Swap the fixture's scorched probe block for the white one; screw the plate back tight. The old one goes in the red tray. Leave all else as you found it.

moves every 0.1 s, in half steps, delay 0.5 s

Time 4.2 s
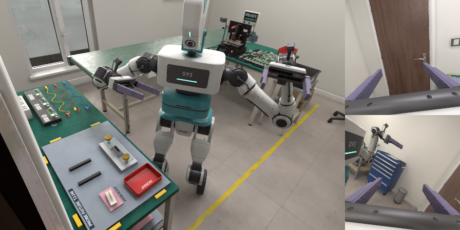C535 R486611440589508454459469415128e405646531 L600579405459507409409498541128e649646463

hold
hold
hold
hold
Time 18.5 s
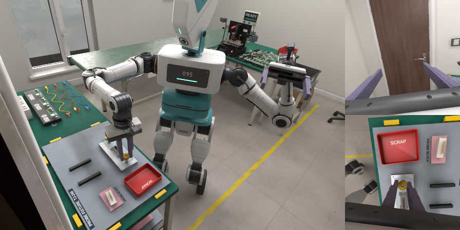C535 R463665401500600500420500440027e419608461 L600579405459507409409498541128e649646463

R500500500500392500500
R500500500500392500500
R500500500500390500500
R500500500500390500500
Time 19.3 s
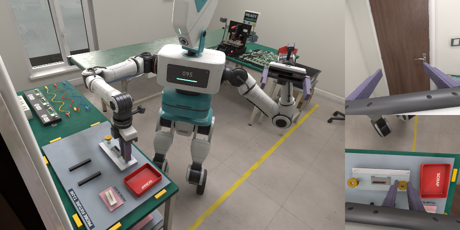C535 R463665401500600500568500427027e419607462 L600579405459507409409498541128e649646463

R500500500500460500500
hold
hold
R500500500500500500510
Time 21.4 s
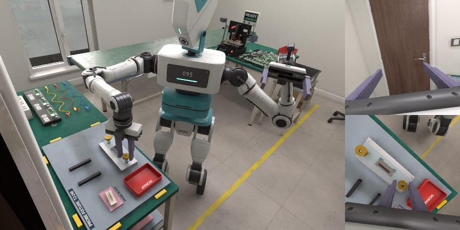C535 R463665401499600500593500464037e419607462 L600579405459507409409498541128e649646463

R500500500500608500500
R498500501500608500500
R500502500500610500500
R500502500500610500500
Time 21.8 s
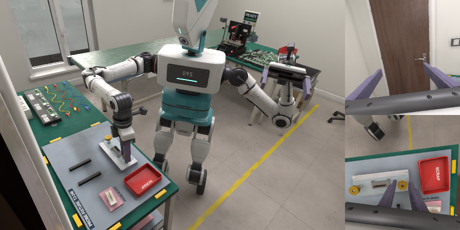C535 R463665401500600500536500407037e419607462 L600579405459507409409498541128e649646463

R500500500500608500500
R500498500500608500500e498494501
R500500500500610500500
R500500500500610500500
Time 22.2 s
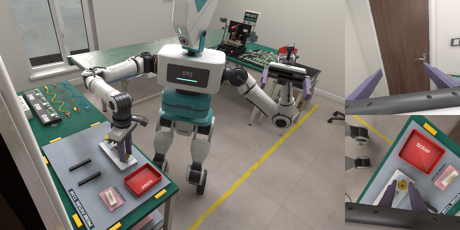C535 R463665401500600500455500411037e419607462 L600579405459507409409498541128e649646463

R500500500500608500500
R500500500500608500500
R500500500500610500500
R500500500500610500500
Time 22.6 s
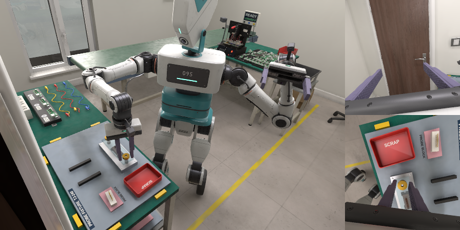C535 R463665401500600500404500474037e419607462 L600579405459507409409498541128e649646463

R500500500500610500500
R500500500500608500500
R500500500501608502500e500494497
R500500500501610502500
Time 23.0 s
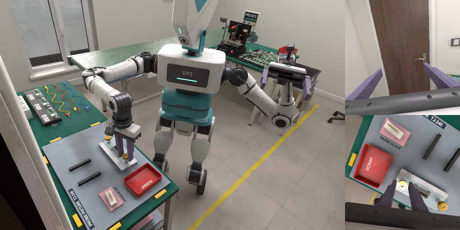C535 R463665401500600500416500554037e419608462 L600579405459507409409498541128e649646463

R500498500500602500500
R500498500499562498500
R500502500500522500500
hold
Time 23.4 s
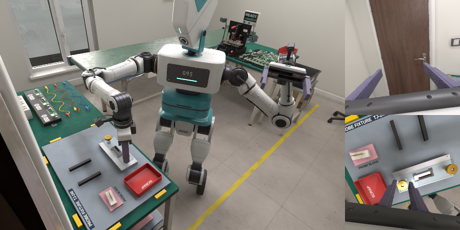C535 R463665401500600500484500599037e419608462 L600579405459507409409498541128e649646463

hold
R500500500502498499483
hold
hold
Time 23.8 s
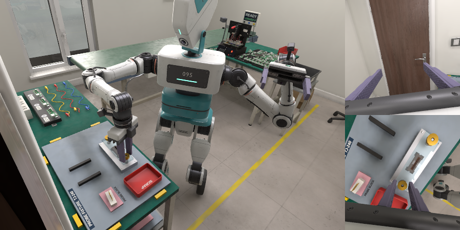C535 R463665401500600499542501591037e419608462 L600579405459507409409498541128e650646463

hold
hold
hold
R500500500498492501500
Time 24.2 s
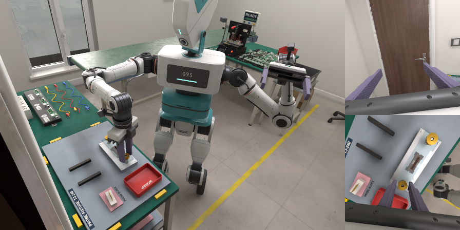C535 R463665401500600500542500591037e419608462 L600579405459507409409498541128e649646463

R500500500498454501490
R500500500500412500500
R500500500500394500500
R500500500499392498500
R500500500499392498500
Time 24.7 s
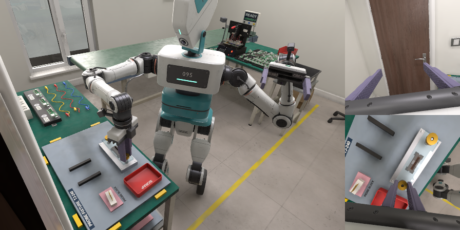C535 R463665401500600500541500591027e419608461 L600579405459507409409498541128e649646463

R500500500500390500500
R500500500500390500500
R500500500499392498500
R500500500500390500500
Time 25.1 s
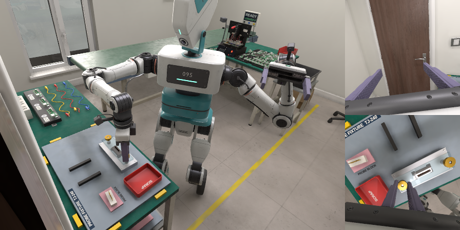C535 R463665401500600500477500597027e419608461 L600579405459507409409498541128e649646463

R500500500500390500500
R500500500499392498500
R500500500500392500500
R500500500500390500500
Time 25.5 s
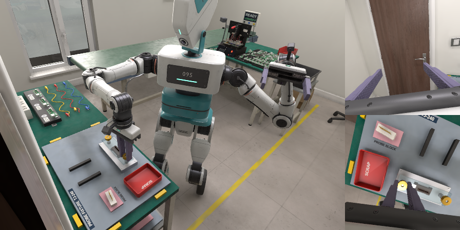C535 R463665401500600500412500548027e419608461 L600579405459507409409498541128e649646463

R500500500500390500500
R498500501500390500500
R498500501500390500500
R498500501500392500500
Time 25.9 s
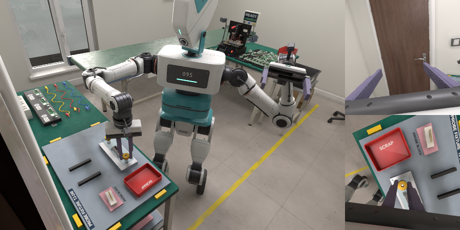C535 R463665401500600500405500468027e419608462 L600579405459507409409498541128e649646463

R500500500500392500500e499494498
R500500500500390500500
R500500500500390500500
R498500501500390500500
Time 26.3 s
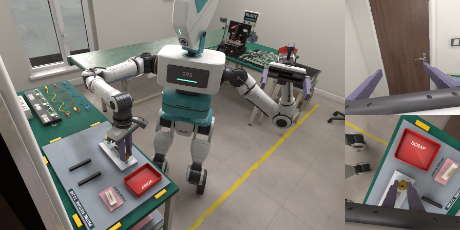C535 R463665401500600500461500408027e419608462 L600579405459507409409498541128e649646463

R500500500500390500500
R500500500500392500500
R500500500500392500500
R500500500500390500500
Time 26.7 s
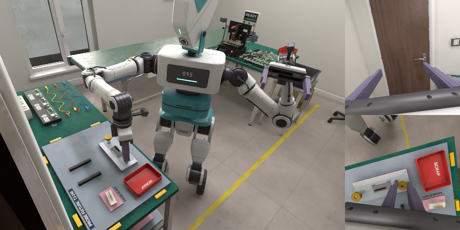C535 R463665401500600500543500410027e419607462 L600579405459507409409498541128e649646463

R500500500500398500500
R500500500500438500500
R500500500500478500500
hold
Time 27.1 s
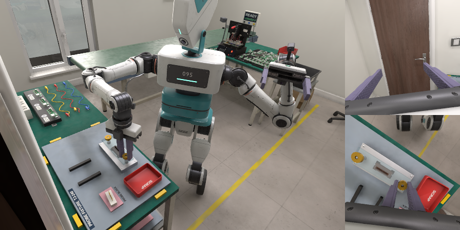C535 R463665401500600500596500471027e419607462 L600579405459507409409498541128e649646463

hold
R500500500500500500510
hold
hold
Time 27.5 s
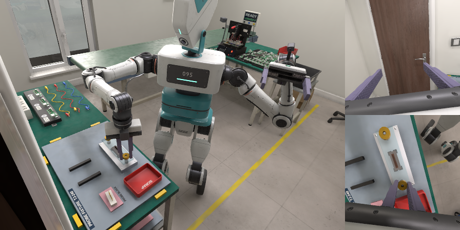C535 R463665401500600500596500529027e419607462 L600579405459507409409498541128e649646463

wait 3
R500500500500508500500
R500500500500546500500
R500500500500588500500
R500500500500606500500
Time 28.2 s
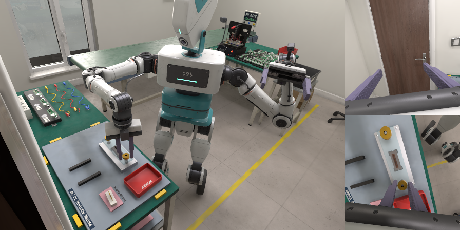C535 R463665401500600500595500530037e419607462 L600579405459507409409498541128e649646463

R500500500500610500500
R500500500500610500500e499496498
R500500500500608500500
R500500500500608500500
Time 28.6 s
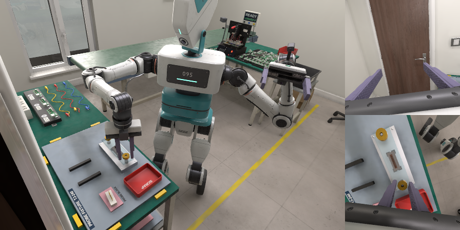C535 R463665401500600500599500515037e419607462 L600579405459507409409498541128e649646463

R500500500500610500500
R500500500500610500500
R500500500500608500500
R500500500500608500500
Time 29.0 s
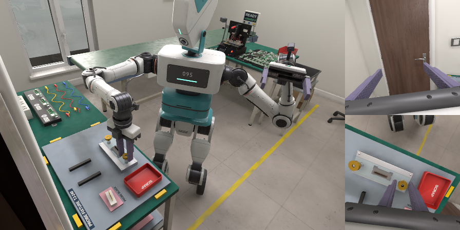C535 R463665401500600500578500437037e419607462 L600579405459507409409498541128e649646463

R500500500500610500500
R500500500500610500500e496496501
R500500500500608500500
R500500500500608500500
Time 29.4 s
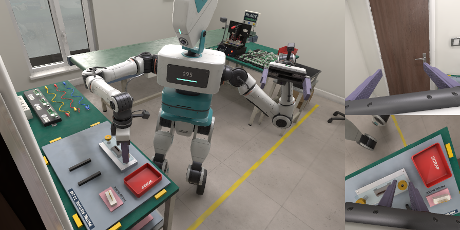C535 R463664401500600500506500400037e419607462 L600579405459507409409498541128e649646463

R500500500500610500500
R500500500500610500500
R500500500500610500500
R500500500498608501500
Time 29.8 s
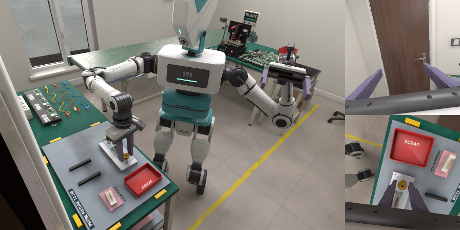C535 R463665401500600500430500429037e419607461 L600579405459507409409498541128e649646463

R500500500498608501500
R500500500500610500500
R500500500502610499500e499496498
R500500500500608500500
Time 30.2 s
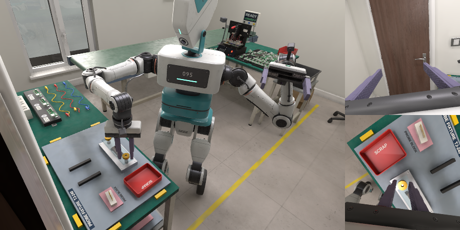C535 R463664401500600500400500505037e419607461 L600579405459507409409498541128e649646463

R500500500500608500500
R500500500500610500500
R498500501500602500500
R500500500500562500500
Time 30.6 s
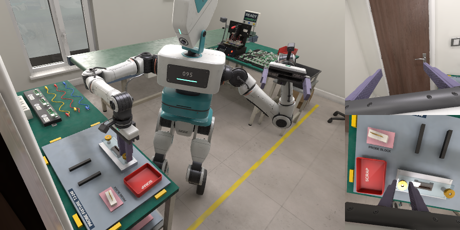C535 R463664401500600500437500577037e419608462 L600579405459507409409498541128e649646463

R500500500500522500500
hold
hold
R500500500500498500483
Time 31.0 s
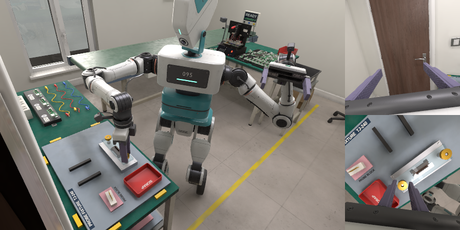C535 R463665401500600500515500599037e419608462 L600579405459507409409498541128e649646463

hold
hold
hold
R500500500500492500500
